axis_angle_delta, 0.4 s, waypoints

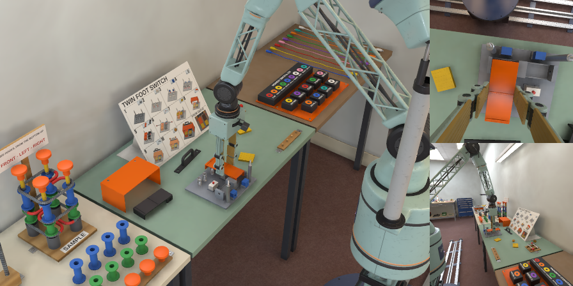R 629 171 70, 1 0 -100, 1 100 0, 57. Base. Camera -326 1623 1443, 46 -66 -59, -82 -57 1

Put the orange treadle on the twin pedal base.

position: 0.0 0.0 -0.5; rotation: 0.16 -0.99 0.03 0.1; gripper: 4.7
base: 0.0 0.0 0.0
